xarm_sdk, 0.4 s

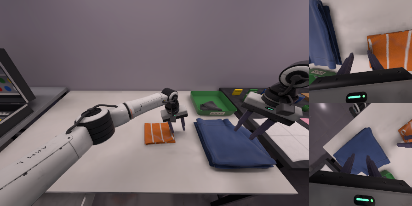R 411 -382 1001, 0 0 -100, 71 70 0, 46. L 528 -142 858, 0 -29 -96, -7 95 -29, 55. Base. Head 0 40. Camera 155 0 1376, 77 0 -64, 0 -100 0
right.set_servo_cartesian([410.8, -382.0, 1001.3, -180.0, 0.0, 134.4])
right.set_gripper_position(302)
left.set_servo_cartesian([527.9, -141.7, 857.9, -163.1, -1.3, -176.4])
left.set_gripper_position(366)
base.move(0.0, 0.0, 0.0)
head.move(0.0, 40.0)

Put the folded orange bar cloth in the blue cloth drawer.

right.set_servo_cartesian([410.8, -382.1, 1001.1, -180.0, 0.1, 134.4])
left.set_servo_cartesian([527.3, -125.8, 893.0, -165.7, -0.9, -176.8])
left.set_gripper_position(285)
base.move(-0.2, 0.0, 0.0)
